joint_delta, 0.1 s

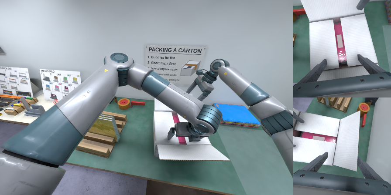R joints 76 31 -56 74 -92 97 -59, 727 -183 209, 0 38 -92, 99 14 6, 117. L joints 102 -5 -103 113 -101 84 127, 473 -122 152, 34 5 -94, 14 -99 0, 128. Torso joints 697. Base. Camera 144 13 637, 79 13 -60, 16 -99 0

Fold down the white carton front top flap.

R498531505571549547567490 L498502499500498498499501 T499 B500500500
